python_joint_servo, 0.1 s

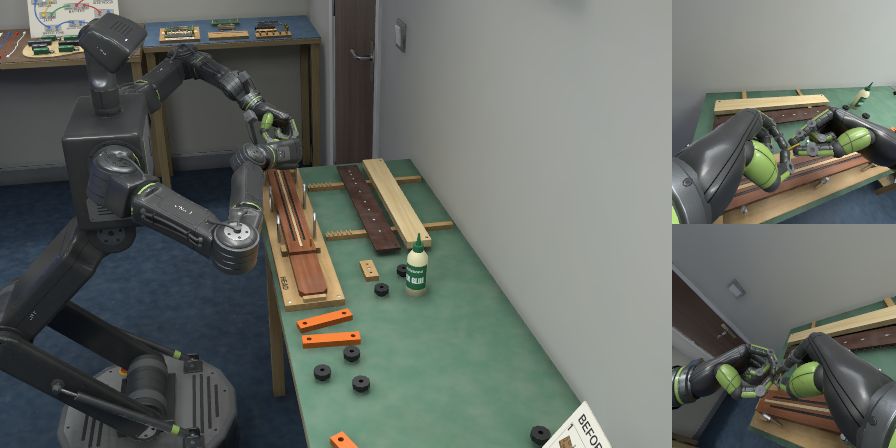R joints 70 39 -72 127 -149 42 -53, 435 69 175, -2 94 -33, 100 3 3, 0, tips 15 39 125, 16 54 126, 7 45 63, -10 42 56, -22 42 51. L joints 108 64 -100 131 69 -41 98, 436 89 161, 1 -71 -71, -100 -2 0, 0, tips 18 -37 107, 19 -52 108, 7 -44 65, -11 -42 58, -22 -41 52. Torso joints 334. Base. Camera 271 -1687 916, 15 86 -48, 99 -17 0
right.servo_j([1.227, 0.686, -1.258, 2.216, -2.604, 0.729, -0.924])
right.gripper.move(0.000)
right.move_thumb(0.015, 0.039, 0.125)
right.move_index(0.016, 0.054, 0.126)
right.move_middle(0.007, 0.045, 0.063)
right.move_ring(-0.010, 0.042, 0.056)
right.move_little(-0.022, 0.042, 0.051)
left.servo_j([1.880, 1.112, -1.738, 2.281, 1.201, -0.715, 1.702])
left.gripper.move(0.000)
left.move_thumb(0.018, -0.037, 0.107)
left.move_index(0.019, -0.052, 0.108)
left.move_middle(0.007, -0.044, 0.065)
left.move_ring(-0.011, -0.042, 0.058)
left.move_little(-0.022, -0.041, 0.052)
torso.move(0.334)
base.move(0.000, 0.000, 0.000)

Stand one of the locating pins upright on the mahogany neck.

right.move_thumb(0.016, 0.049, 0.121)
right.move_index(0.017, 0.044, 0.123)
right.move_middle(0.007, 0.045, 0.062)
right.move_little(-0.021, 0.042, 0.051)
left.move_thumb(0.018, -0.035, 0.107)
left.move_index(0.019, -0.054, 0.108)
left.move_ring(-0.011, -0.043, 0.058)
left.move_little(-0.021, -0.041, 0.052)
